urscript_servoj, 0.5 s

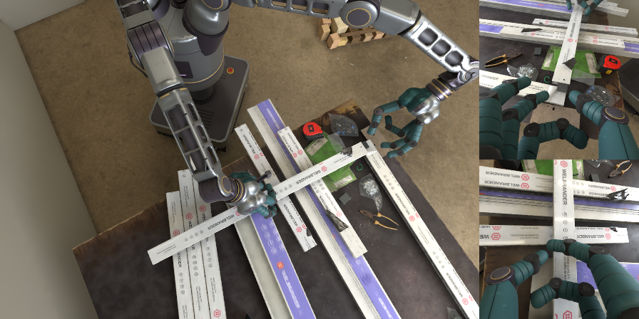R joints -43 88 -15 38 32 62 -18, 642 554 78, -19 46 -87, 72 66 19, 79, tips 0 -42 231, 37 -13 213, 0 65 235, -37 -35 156. L joints 86 56 -2 38 -141 -94 140, 282 955 110, 59 -41 -70, -57 -82 -1, 47, tips 0 39 232, 37 -78 235, 0 -37 235, -37 35 156. Torso joints 26. Camera 809 497 1175, -25 -7 -97, -27 96 0
servoj([-0.7573, 1.5275, -0.2623, 0.6646, 0.5661, 1.0806, -0.3195]) # right
rq_move(155) # right
set_thumb([0.000, -0.042, 0.231]) # right
set_index([0.037, -0.013, 0.213]) # right
set_middle([0.000, 0.065, 0.235]) # right
set_ring([-0.037, -0.035, 0.156]) # right
servoj([1.5079, 0.9695, -0.0337, 0.6666, -2.4690, -1.6334, 2.4513]) # left
rq_move(195) # left
set_thumb([0.000, 0.039, 0.232]) # left
set_index([0.037, -0.078, 0.235]) # left
set_middle([0.000, -0.037, 0.235]) # left
set_ring([-0.037, 0.035, 0.156]) # left
set_torso([0.026])

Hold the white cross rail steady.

servoj([-0.7545, 1.5266, -0.2573, 0.6928, 0.5664, 1.0377, -0.3522]) # right
rq_move(188) # right
set_thumb([0.000, -0.030, 0.234]) # right
set_middle([0.000, 0.050, 0.235]) # right
servoj([1.5070, 0.9733, -0.0338, 0.6586, -2.4691, -1.6371, 2.4552]) # left
set_thumb([0.000, 0.038, 0.232]) # left
